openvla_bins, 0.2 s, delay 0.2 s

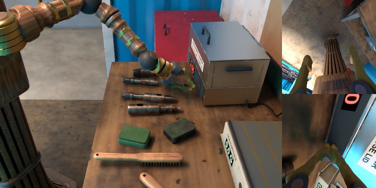R 198 -31 1075, 82 45 35, 57 -67 -47, 0. L -395 -360 1193, 1 81 59, 89 27 -38, 100. Camera 1568, -2 -81 -59

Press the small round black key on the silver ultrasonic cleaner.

124 124 125 128 128 128 0 128 128 128 128 128 128 255
